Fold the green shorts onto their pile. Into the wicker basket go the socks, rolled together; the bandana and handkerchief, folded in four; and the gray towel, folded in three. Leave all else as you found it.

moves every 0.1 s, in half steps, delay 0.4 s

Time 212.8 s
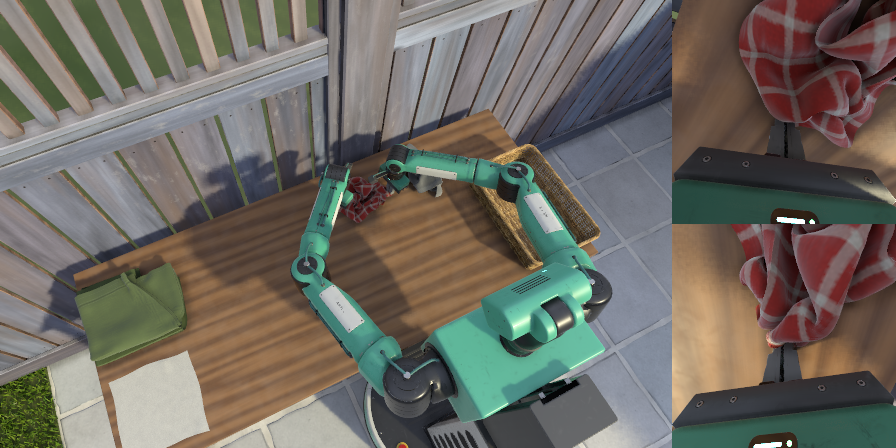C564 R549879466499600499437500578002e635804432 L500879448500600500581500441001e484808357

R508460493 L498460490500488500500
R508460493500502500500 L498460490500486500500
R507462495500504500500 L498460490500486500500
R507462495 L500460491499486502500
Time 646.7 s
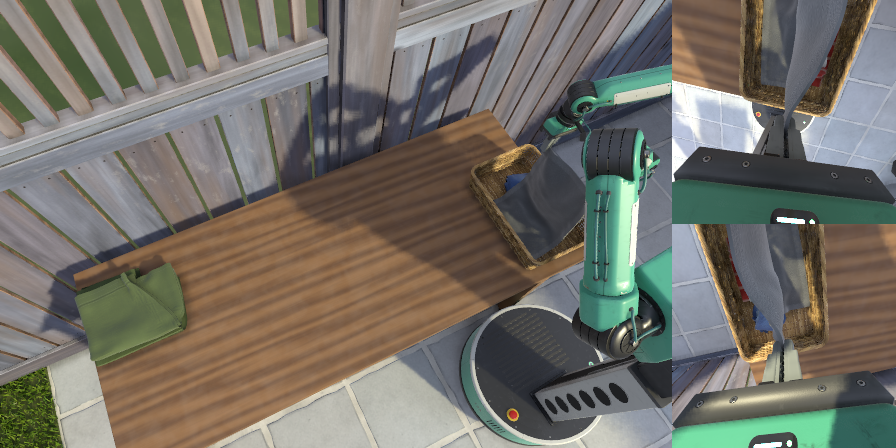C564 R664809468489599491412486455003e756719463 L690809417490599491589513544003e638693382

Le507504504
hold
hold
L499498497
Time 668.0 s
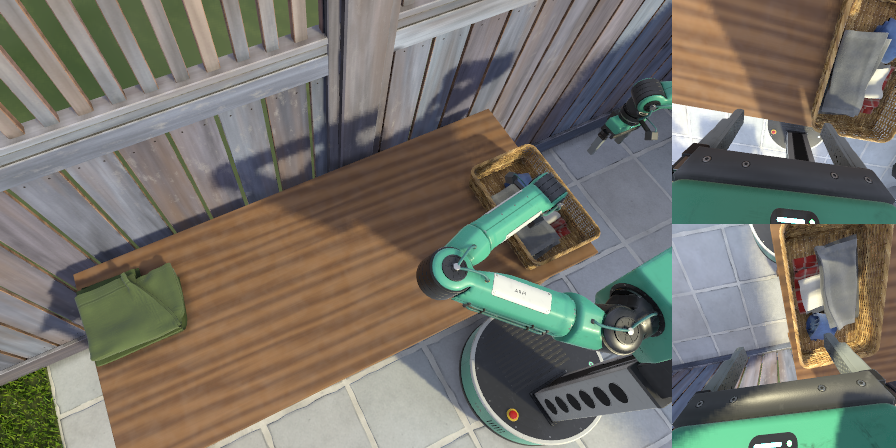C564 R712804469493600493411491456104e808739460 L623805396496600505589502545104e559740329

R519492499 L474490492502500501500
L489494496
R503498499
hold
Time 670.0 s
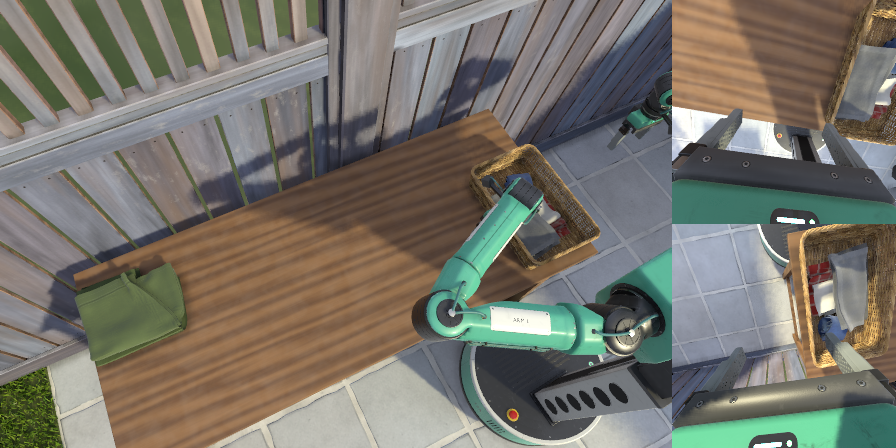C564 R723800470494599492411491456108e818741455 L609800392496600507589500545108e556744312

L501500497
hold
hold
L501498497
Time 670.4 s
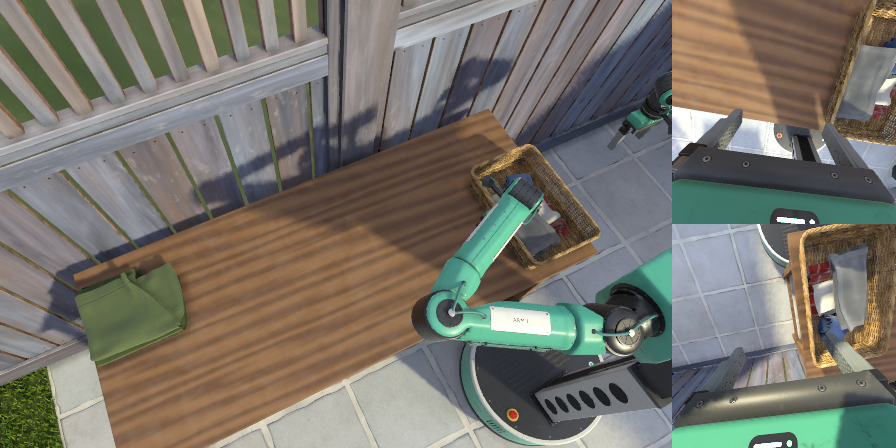C564 R723800470494599492411491456108e818741455 L609800392496600507589500545108e556744312

hold
hold
hold
hold
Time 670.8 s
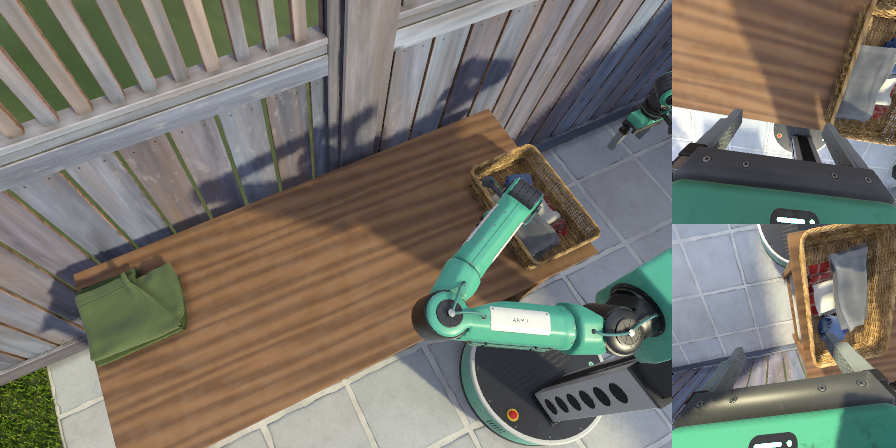C564 R723800470494599492411491456108e818741455 L609800391496600507589500545108e556744312

hold
hold
hold
hold
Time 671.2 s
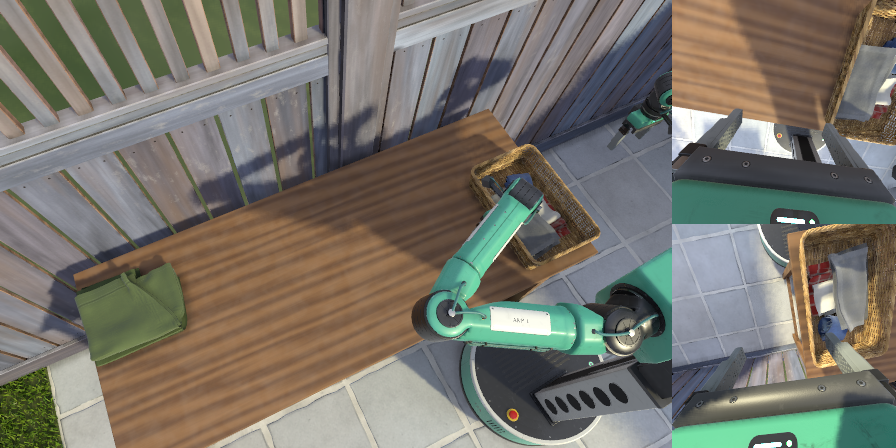C564 R723800470494599492411491456108e818741455 L609800391496600507589500545108e556744312

hold
hold
hold
hold
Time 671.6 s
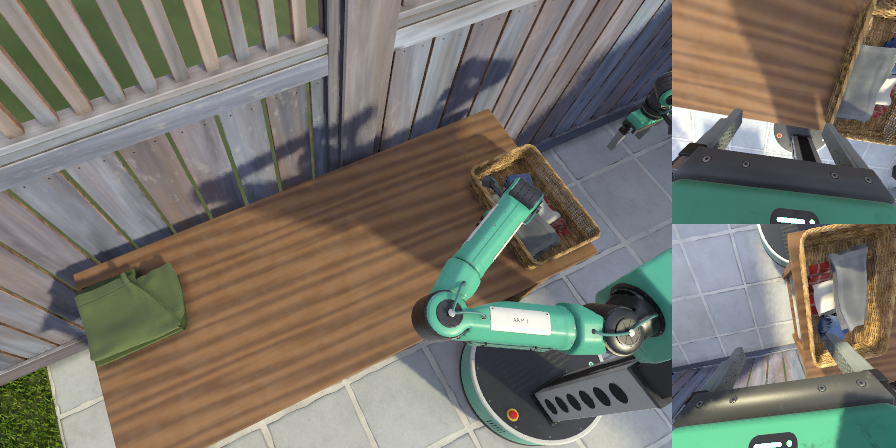C564 R723800470494599492411491456108e818741455 L609800391496600507589500545108e556744312

done
